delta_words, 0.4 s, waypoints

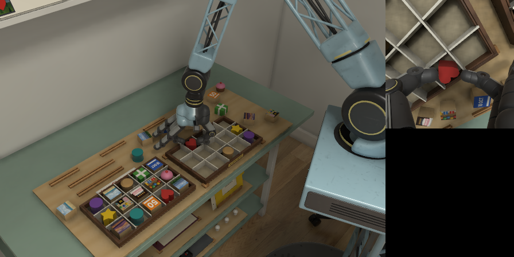R 8 944 1081, -5 100 0, -100 -5 -6, 38, tips 0 -32 158, 30 118 163, 0 29 160, -30 124 157. Base. Camera 987, 1 63 78, 100 -2 0

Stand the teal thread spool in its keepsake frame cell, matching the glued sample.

R left 15 up 21 near 4 cw 1 open 3t500498500i500503497m500502500r500500500 B500500500
